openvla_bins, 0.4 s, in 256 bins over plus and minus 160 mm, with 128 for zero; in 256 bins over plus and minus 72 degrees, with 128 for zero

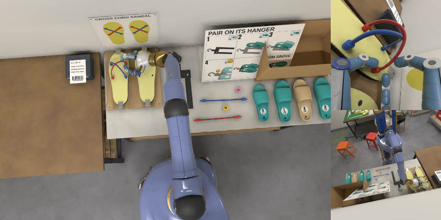R -203 -236 1402, -92 -3 40, -9 -95 -29, 33, tips 0 -24 133, 23 13 132, -21 12 133. Base. Camera 2160, -1 -18 -98

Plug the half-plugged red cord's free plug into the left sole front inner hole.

131 128 127 128 128 130 60 128 128 128 126 127 128 128 128 128 128 128 128
